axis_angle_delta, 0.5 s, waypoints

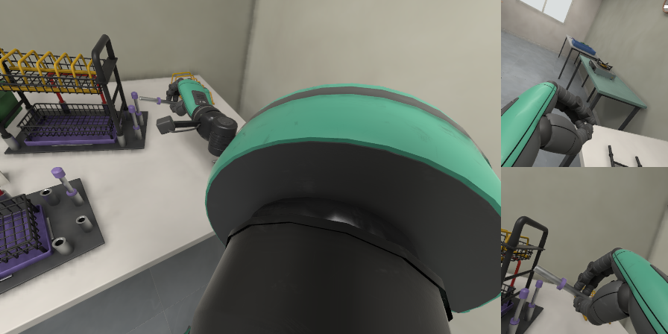R 435 -491 190, 73 -29 -61, 39 -56 73, 5, tips 15 36 124, 23 56 125, 6 57 125, -10 40 60, -21 39 54. L 516 391 258, 89 -27 -37, -36 -92 -19, 0, tips 16 -45 121, 24 -54 125, 6 -52 124, -9 -40 58, -21 -37 54. Base. Head -69 41. Camera 110 -78 487, 15 -70 -70, -92 -36 17

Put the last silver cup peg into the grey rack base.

right position: -0.1 0.0 0.1; rotation: 0.35 -0.93 -0.08 0.1; gripper: 0.0; thumb: 0.1 1.1 -0.4; index: -0.1 -0.6 -0.2; middle: 0.0 -0.5 -0.2; ring: 0.0 0.0 0.0; little: 0.0 0.1 -0.1
left position: -0.1 0.0 0.1; rotation: 0.36 -0.83 0.42 0.1; thumb: 0.0 -0.3 -0.1; index: 0.0 0.1 0.0; middle: 0.0 0.2 -0.1; ring: 0.0 0.0 0.0; little: 0.0 0.0 0.0
base: -0.6 -6.3 -17.0
